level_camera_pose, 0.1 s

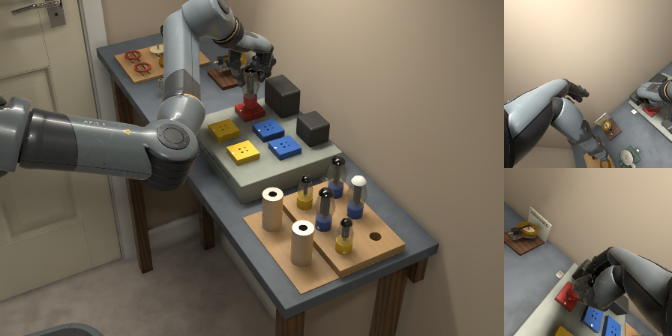R -4 771 1269, 2 100 3, 82 -3 57, 28, tips 16 25 123, 26 70 125, 6 69 125, -14 43 56. L -118 500 1396, 0 100 0, -93 0 -37, 96, tips 17 13 122, 29 -106 123, 6 -107 125, -18 -107 121. Camera 898, 0 63 78, 100 0 0
R499693567502600503582497557028t500500500i500500500m500500500r500500500 L471625599500600500407500463096t500500500i500500500m500500500r500500500

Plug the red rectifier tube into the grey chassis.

R499693567502600503582497556014t505538484i498479493m500481492
